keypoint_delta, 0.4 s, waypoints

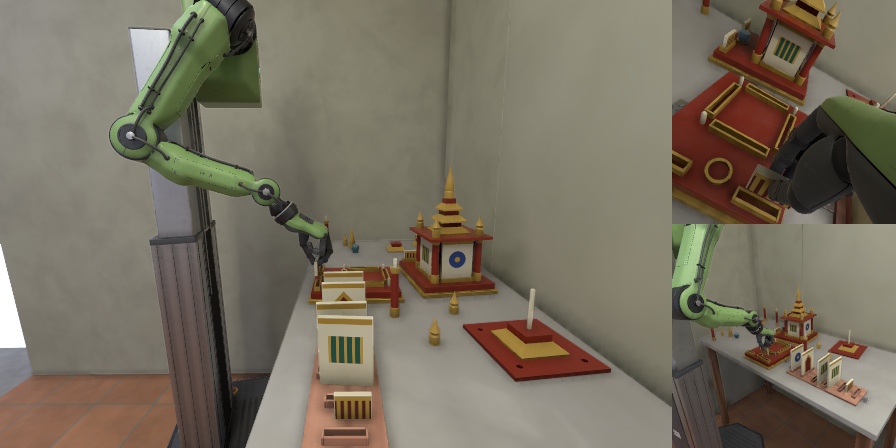R -60 246 775, 4 99 14, 100 -4 -2, 3, tips 16 39 124, 23 57 125, 7 56 125, -10 37 63. Base. Camera 354, -1 19 98, 100 3 0

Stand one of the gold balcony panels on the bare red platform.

R500517500504500500495501501t502519492i498490496m499491496r500500500 B500500500
